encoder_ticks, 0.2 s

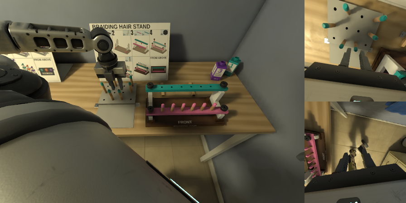R joints 95 59 -82 130 -80 98 100, 326 -203 232, 0 0 -100, -47 -88 0, 42. L joints 63 94 -78 123 84 -77 68, 303 400 111, 0 0 -100, 62 -79 0, 27. Torso joints 468. Base. Head 37 53. Camera 100 45 493, 49 37 -79, 60 -80 0
3130,2720,1112,3530,1136,3158,3187,42,2767,3121,1165,3445,3001,1174,2817,27,468,0,0,2048,2469,2647

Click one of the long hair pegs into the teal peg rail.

3130,2720,1112,3529,1136,3158,3187,42,2737,3099,1141,3426,2968,1217,2826,27,468,0,0,2048,2468,2647
